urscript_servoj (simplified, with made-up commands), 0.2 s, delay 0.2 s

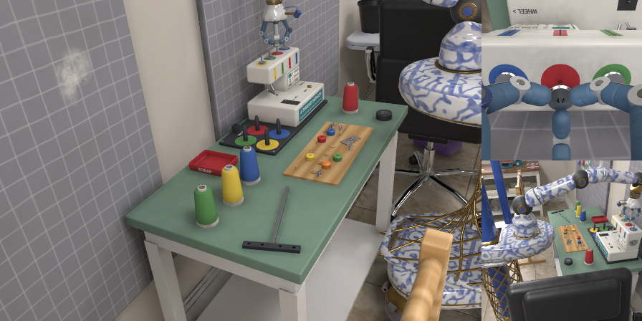R joints 3 63 5 38 -4 80 -61, 700 -14 993, 0 1 -100, 49 87 1, 19, tips 0 -20 132, 15 8 132, -15 8 132. Torso joints 585. Base. Camera -97 1457 1470, 49 -71 -50, -85 -52 -10
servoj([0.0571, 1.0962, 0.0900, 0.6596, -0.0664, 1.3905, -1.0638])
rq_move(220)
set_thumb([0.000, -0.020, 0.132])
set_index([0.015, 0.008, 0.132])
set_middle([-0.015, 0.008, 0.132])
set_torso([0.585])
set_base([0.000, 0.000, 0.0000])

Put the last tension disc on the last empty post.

servoj([0.0573, 1.1023, 0.0898, 0.6791, -0.0669, 1.3647, -1.0627])
rq_move(247)
set_thumb([0.000, -0.017, 0.131])
set_index([0.012, 0.005, 0.130])
set_middle([-0.013, 0.006, 0.130])
set_base([0.000, 0.000, -0.0003])
